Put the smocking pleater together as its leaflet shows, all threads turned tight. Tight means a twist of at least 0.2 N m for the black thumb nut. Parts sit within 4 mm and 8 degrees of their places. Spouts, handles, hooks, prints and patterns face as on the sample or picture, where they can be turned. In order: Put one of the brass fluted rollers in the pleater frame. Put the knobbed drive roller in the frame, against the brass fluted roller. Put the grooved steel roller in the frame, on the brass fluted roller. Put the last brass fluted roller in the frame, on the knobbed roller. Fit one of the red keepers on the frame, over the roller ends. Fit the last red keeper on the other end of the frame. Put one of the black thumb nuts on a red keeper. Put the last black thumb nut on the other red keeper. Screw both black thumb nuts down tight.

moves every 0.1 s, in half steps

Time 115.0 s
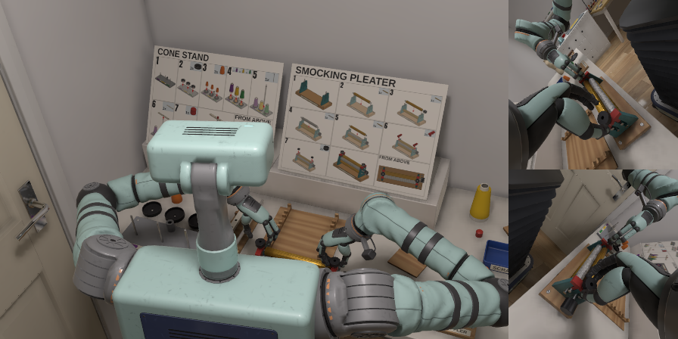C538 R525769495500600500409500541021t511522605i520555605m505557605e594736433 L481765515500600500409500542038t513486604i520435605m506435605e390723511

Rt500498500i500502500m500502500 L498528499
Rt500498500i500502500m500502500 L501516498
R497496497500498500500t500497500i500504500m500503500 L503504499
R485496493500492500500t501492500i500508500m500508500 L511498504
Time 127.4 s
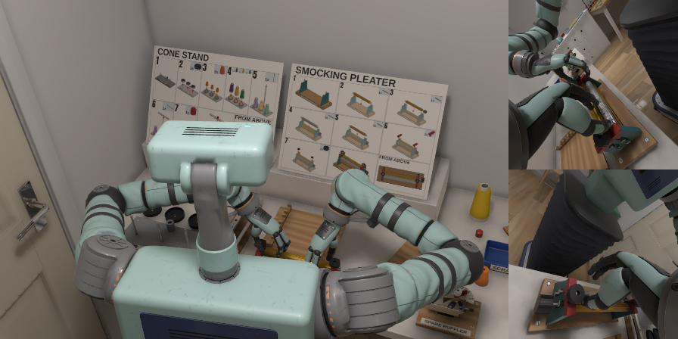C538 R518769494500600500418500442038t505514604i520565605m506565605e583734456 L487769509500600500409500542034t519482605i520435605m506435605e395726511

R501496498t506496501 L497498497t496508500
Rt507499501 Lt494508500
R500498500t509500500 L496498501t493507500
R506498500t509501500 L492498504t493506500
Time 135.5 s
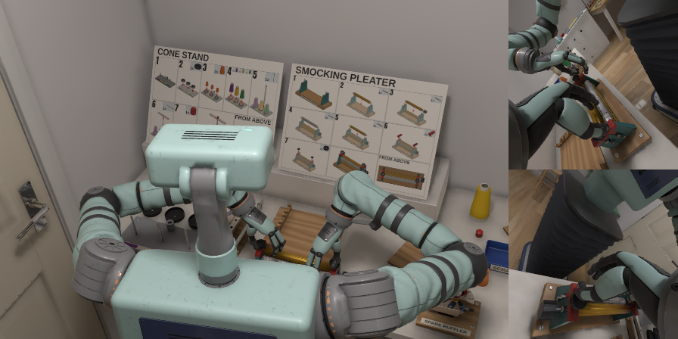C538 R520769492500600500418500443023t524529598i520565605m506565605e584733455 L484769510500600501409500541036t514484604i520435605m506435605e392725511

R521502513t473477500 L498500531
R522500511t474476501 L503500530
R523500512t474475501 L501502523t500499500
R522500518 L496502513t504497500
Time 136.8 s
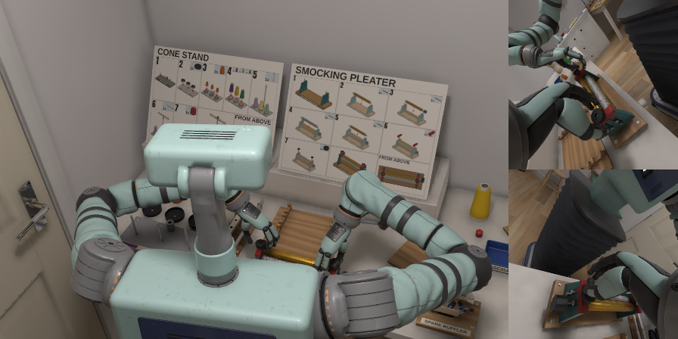C538 R524769492500600500419500442012t517540594i520565605m506565605e586733453 L481769515500600501409500542039t512487604i520435605m506435605e391725510

L505504510
R509498524
hold
hold
R509484524
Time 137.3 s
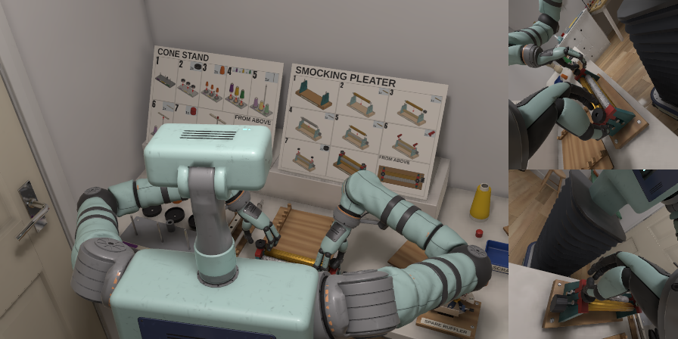C538 R524769492500600500419500442012t517540594i520565605m506565605e586733453 L482769515500600501409500542039t512487604i520435605m506435605e391725510

R509472524
R506484515t485472502 L500500506
R500502500t506496503
R499510491t513505504
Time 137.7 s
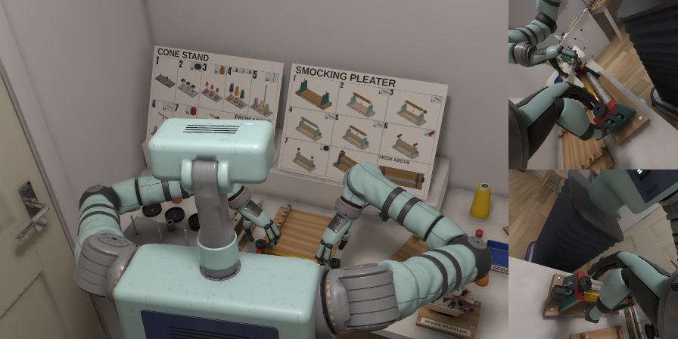C538 R525767496500600500419500442045t499507600i520565605m506565605e586731455 L482770517500600500409500542039t512487604i520435605m506435605e391725511

R499514491t514508504
R499510496t508504502
Rt504502501
hold
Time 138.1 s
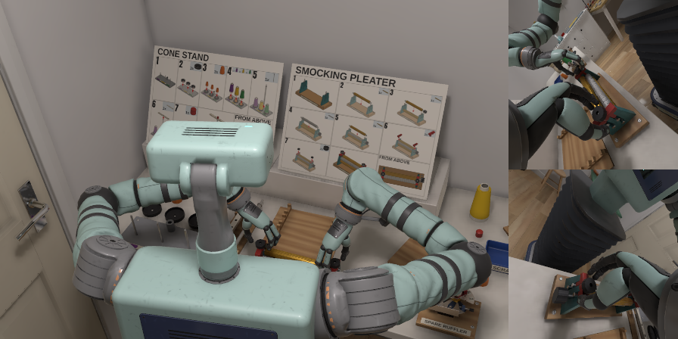C538 R525770495500600500419500442039t512513604i520565605m506565605e586732454 L482770516500600500409500542039t512487604i520435605m506435605e391725510

hold
hold
hold
hold
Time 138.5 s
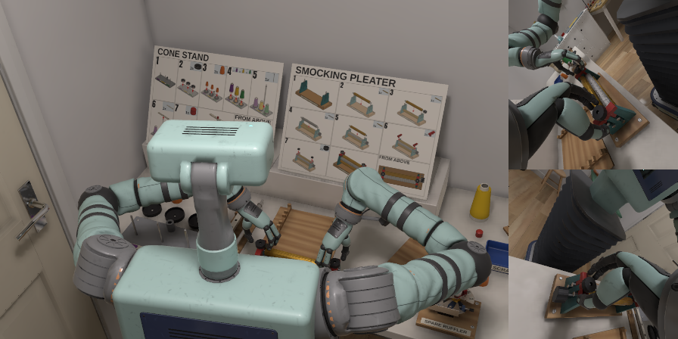C538 R525770495500600500419500442039t513514604i520565605m506565605e586732454 L482770516500600500409500542039t512487604i520435605m506435605e391725510

hold
hold
R497496497t500502500i500498500m500498500 L500496494t500498500i500502500m499502500
Rt500504500i500495500m500495500 L499496489t500495500i499505500m499505500
Rt500504500
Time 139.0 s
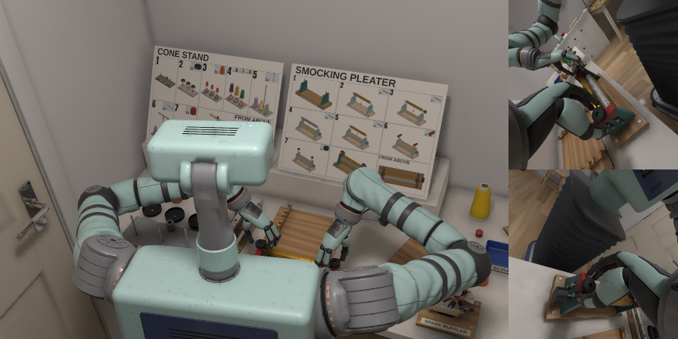C538 R525770495500600500419500442036t513515604i520563605m506563605e586732454 L482769515500600500409500542036t512485604i520437605m505436605e391725510

Rt500504500i500495500m500495500 Li500505500m500505500
Rt500504500i500495500m500495500 Lt500497500i500505500m500505500
Rt500504500i500495500m500495500 Lt500497500i500505500m500505500
Rt500504500i500495500m500495500 L499496497t500497500i500505500m500505500
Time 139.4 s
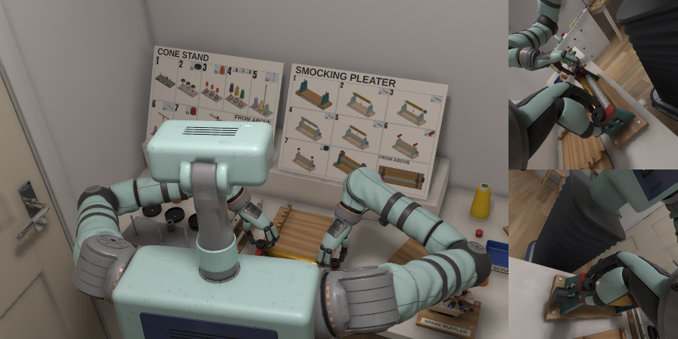C538 R525770495500600500419500442025t513519604i520557605m506557605e586732454 L482769515500600500409500542026t513481604i520443605m505443605e391725510

Rt500504500i500495500m500495500 Lt500497500i500505500m500505500
Rt500499500i500495500m499500500 Lt500496500i500505500m500505500
Rt500505499i499498499m500498499 Li500500499m501500500
R498498499t501516496i499493498m499493497 Lt501491498i499505498m500504498
R498498499500502500500t502521494i498492497m500490496 L498498499500504500500t502481494i498510496m500509495
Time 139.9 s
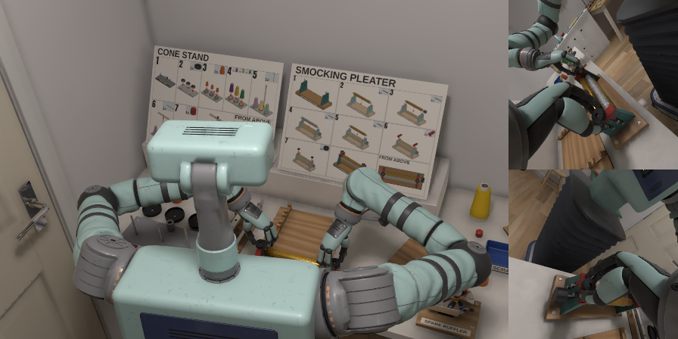C538 R525770495500600500419500442020t513521604i520554605m505554605e586732454 L482769515500600500409500542021t513479604i520446605m505445605e391725510

R498496499500514500500i499491497 L499498497498516499500t503473490i498515495m499514494
R498496499500530500500t501521493i498490497m500490496 L499496497500528500500m499513494
R499496497500540500500t501523491i498489496m499489495 L499496497500540500500t502474490i498515495
R499496497500546500500t503526490i498488495m499487494 L499496497500546500500m500512495
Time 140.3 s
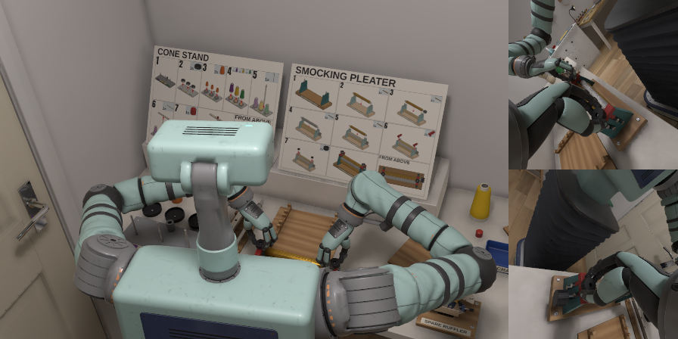C538 R525770495500600500409500459018t512523604i520553605m506554605e588733450 L482769515500600500419500559017t515477604i521447605m504448604e394725511

R499496497500550500500 L499496497500550500500
R497496497500550500500e512514464 L499498497500550500500
R499496497500546500500t507525490 L499498497500548500500
R498496499500544500500 L499496497500544500500t498474490
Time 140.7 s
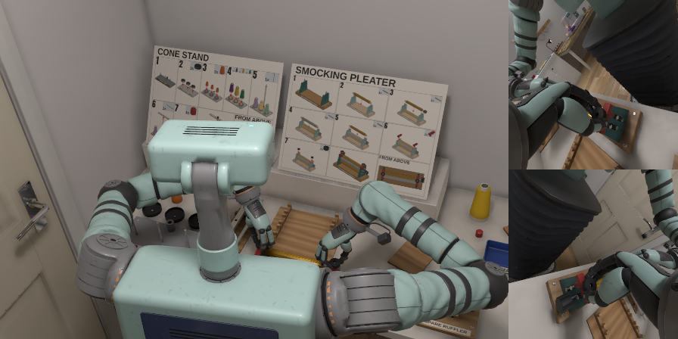C538 R525770495500600500400500494017t507524603i521551604m506555605e591735442 L482769515500600499446501584017t516477604i521447605m505448604e403724513

R496496499502544501500t511524491m498486494 L498496499502542501500
R498496499502542501500 L496498499502540501500
R498496499500536500500t512524490 L498498499500536500500
R496496499500528500500 L498496499500530500500t497474490
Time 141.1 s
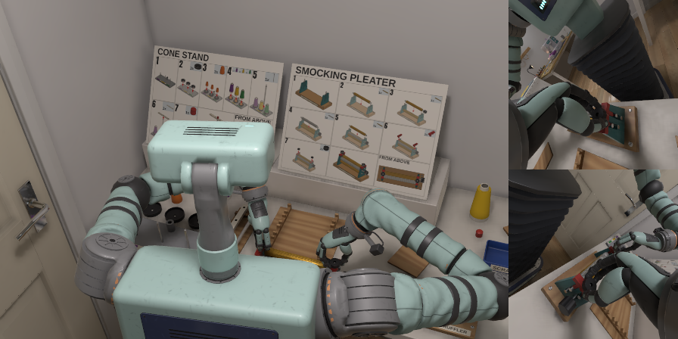C538 R525770495500600500403500524017t508524603i521552604m504554605e593736436 L482769515500600499473501596017t516477604i521447605m505448605e410723515

R497496497500516500500 L498496499500518500500
R499496497500506500500
Rt512525490i497489496
hold
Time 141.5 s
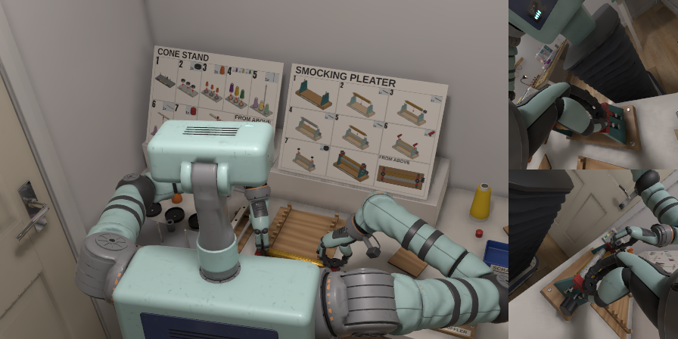C538 R525770495500600500405500531017t509524603i521552604m504554605e594736434 L482769515500600499481501598017t516477604i521446605m505448605e412722515

Lt496474489m500511495
hold
hold
Rt505513496i498494498m501493497 Lt498487496i498508498m499506498
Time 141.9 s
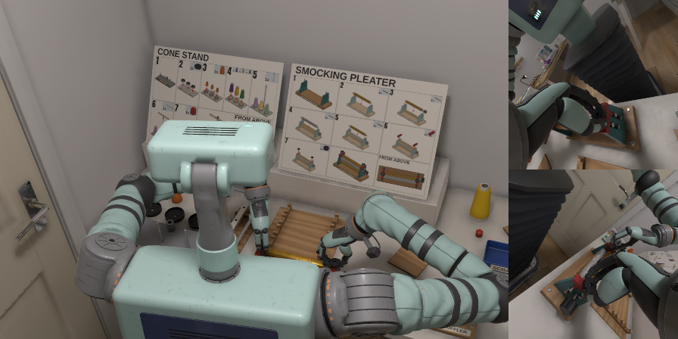C538 R525770495500600500405500531017t511524604i520552604m504554605e594736434 L482769515500600499481501598017t515477604i521446605m506447605e412722515

Rt499500500i501500500m500499500 Lt501500500i499500500m499501500
Rt500499500i500501500m500501500 Lt501501500i500499500m499500500
Rt500499500i500502500m499501500 Lt501502500i500499500m500499500
Rt501499500i500502500m500502500 Lt500502500i500498500m500498500
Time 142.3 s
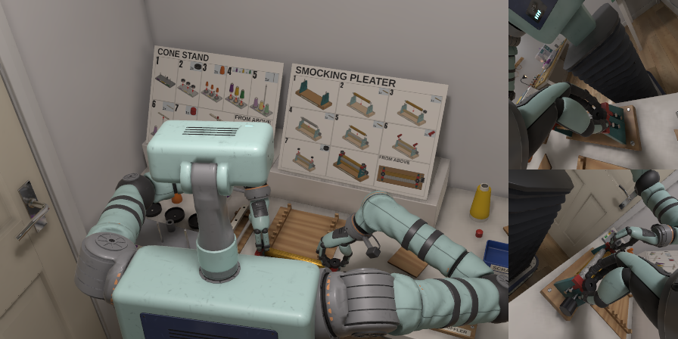C538 R525770495500600500405500531022t510521604i521555605m504557606e594736434 L482769515500600499481501598022t516480604i521444606m505445606e412722515

Rt501498500i500503500m500502500 Lt500502500i500498500m501498500
Rt502491500i500510500m500509499 Lt499507500i500491499m501490499
Rt502492500i499510500m501508499 Lt498507500i500491499m500490499
Rm501506500 Lt498505500i500493500m500492500
Lt498502500
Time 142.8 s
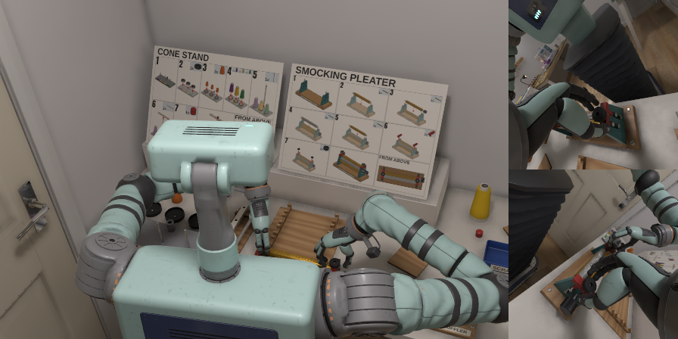C538 R525770495500600500405500531038t512514604i520564605m504565605e594736434 L482769515500600499481501598037t514486604i521435605m505436605e412722515

Rt501500501 Li499500500
Rm501500500
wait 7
L497498497
L496496494
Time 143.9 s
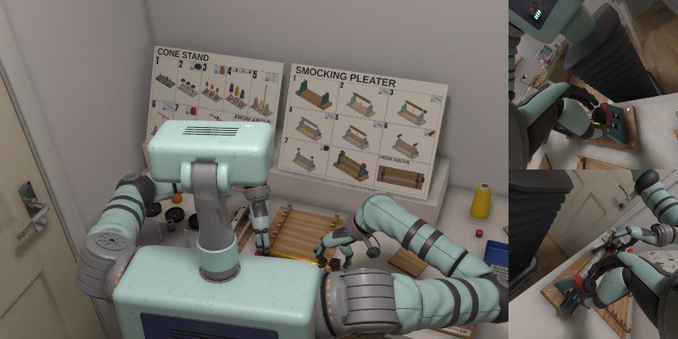C538 R525770495500600500405500531039t512514605i520565605m506565605e594736434 L482769515500600499481501598038t513486604i520435605m505435605e412722515

L496494492
L496494492
hold
hold
hold
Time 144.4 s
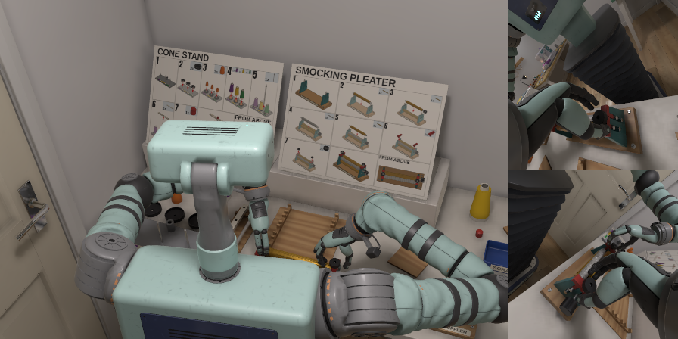C538 R525770495500600500405500531039t512514605i520565605m506565605e594736434 L481769514500600499481501598038t513486604i520435605m505435605e412722515

R498498499500466500500 L497500501500464500500
R498498499500430500500e482500549 L499502504500430500500
R496496501500418500500 L496502505501420498500
R496496501501418498500 L495498503501418498500
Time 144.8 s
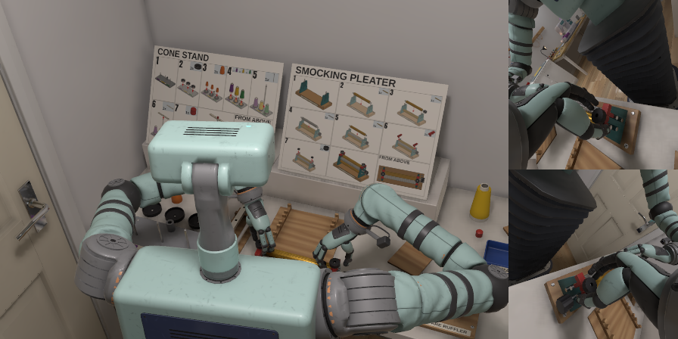C538 R525770495500600500400499490039t512514605i520565605m506565605e591735442 L482770515500600500443500582038t513486604i520435605m505435605e402725513

R498496499501418498500 L496496499500418500500
R499496497500424500500 L499496496500424500500
R499496497500454500500 L499496496501452498500
hold
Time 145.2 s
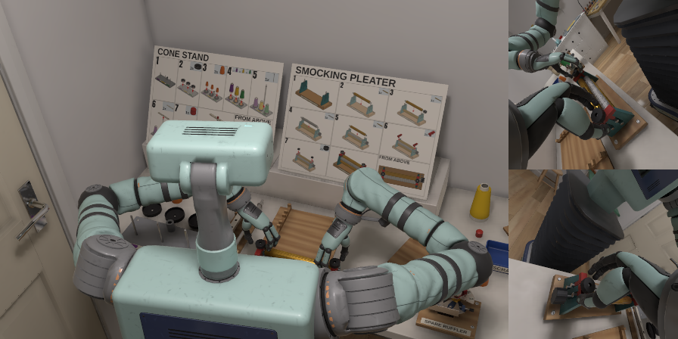C538 R525770495500600500418500443039t512514605i520565605m506565605e586732454 L481769515500600500410500543038t513486604i520435605m505435605e391725510

hold
hold
R501498498500500500500
Rt500503500i500498501m500497500 Lt499497500i500502500m500503500
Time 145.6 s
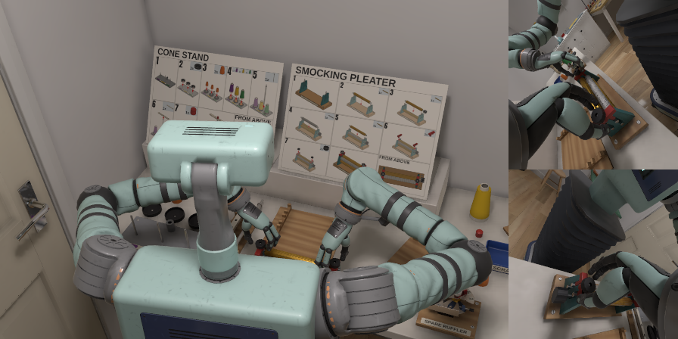C538 R525770495500600500419500442038t512514605i520565605m506565605e586732454 L481769515500600500409500542038t513486604i520435605m505435605e390725510

Rt500505500i500496501m500495500 L499498497t499495500i500504500m500505500
Rt500505500i500495500 Li500504500m500505500
Rt500505500i500494500m500495500 Lt500496500i500504500m500505500
Rt500505500i500494500m500495500 Lt500496500i500504500m500505500
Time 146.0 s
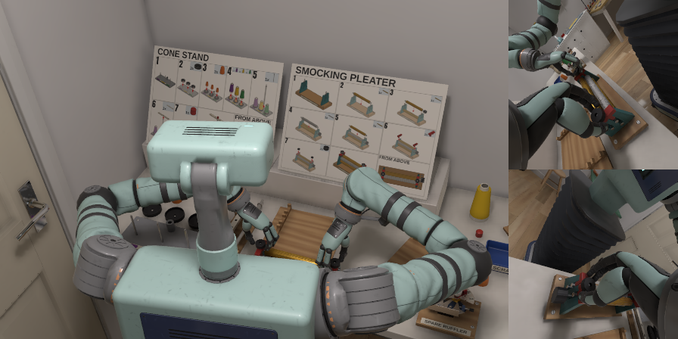C538 R525770495500600500419500442028t513519605i520560605m505559605e586732454 L481769515500600500409500542028t513481604i520440605m505441605e390725510

Rt500505500i500495500m500495500 Lt500496500i500504500m500505500
Rt500503500i500494500m500495500 Lt500496500i500504500m500505500
Rt500500499i500494500m500495500 Lt500496500i500504500m500505500
Ri500494500m500499500 Lt500501500i500504500m500501500
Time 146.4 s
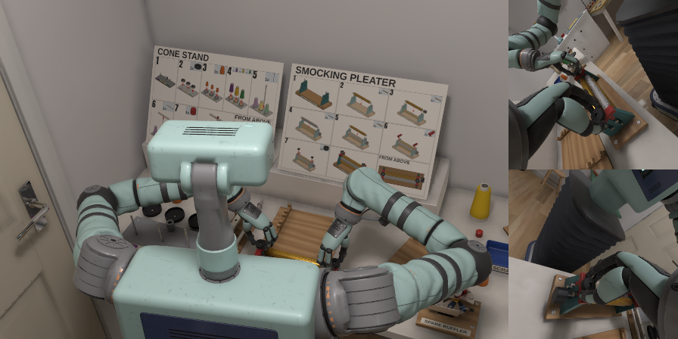C538 R525770495500600500419500442022t513520605i520554606m506555606e586732454 L481769515500600500409500542022t513479605i520444605m505445606e390725510

Rt501508498i500497499m500497499 Li500502500m500500499
Rt502520495i499494497m499493497 Lt501489497i500504499m500506497
Rt503529490i498489496m499488495 Lt502479493i499509497m499511495
R499496497500502500500t503529489i498487495m499487494 L498498499500502500500t502482495i499507497m500510496
R497496497500514500500m500486494 L499496497500514500500t502482495i499508498
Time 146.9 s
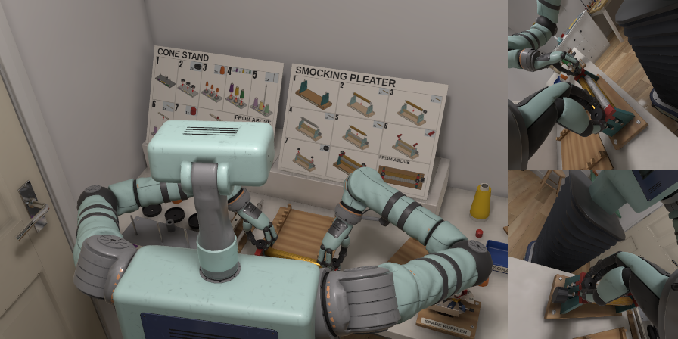C538 R525770495500600500418500443018t513523604i520553605m505554605e586732454 L481770515500600500410500543019t513477604i520446605m505446605e390725510

R497496497500528500500i497487495 L499496497502528501500t502480494i498509497m500511496
R497496497500540500500t503528489e509514472 L499496497502540501500t502478492i498510497m499512495
R499496497500548500500 L499496497500546500500t501478492
R499496497500550500500 L499496497500550500500i499511496
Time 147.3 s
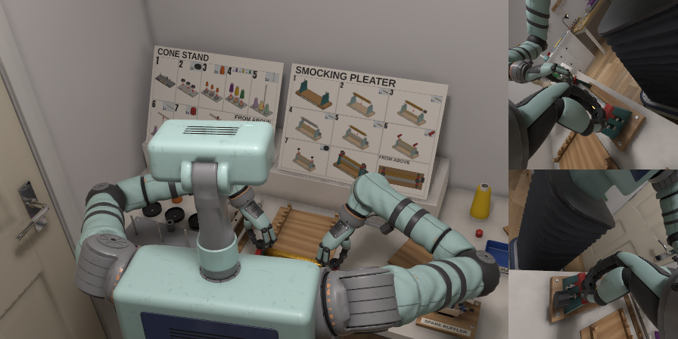C538 R525770495500600500405500468018t510523604i520553605m506555605e589734447 L482769515500600500425500566018t516476604i519445605m505447605e396725512

R497496497500548500500 L499496497500550500500t498477491i499512496
R498496499500546500500t509528489m498485493 L499496497500548500500t498475490i499513496m500512495
R498496499500546500500 L497496497500544500500t496475490
R498496499503544499500t513528489 L499496497502542501500
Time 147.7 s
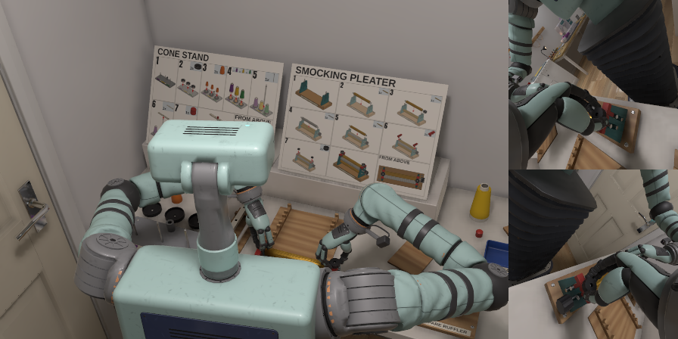C538 R525770494500600499400500502017t506524604i520552605m506555606e592735440 L482769515501600500453500588016t518476604i520446605m504448605e404724514

R498496499503540499500 L499498497502540501500t495475490
R498496499500536500500e504508480 L497496497500536500500
R498496499500532500500t515528489 L497496497499530502500t493475489m501510495
R498496499500518500500 L499498497500518500500
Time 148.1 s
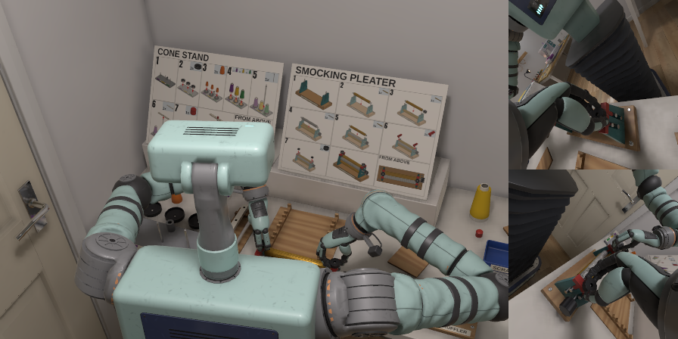C538 R525770494500600500404500529017t506524604i520552605m505555606e594736435 L482769515500600500477500597016t519476604i520446605m504449605e411722515

L497496497500508500500t491475489
Rt516528488m499484492
hold
hold
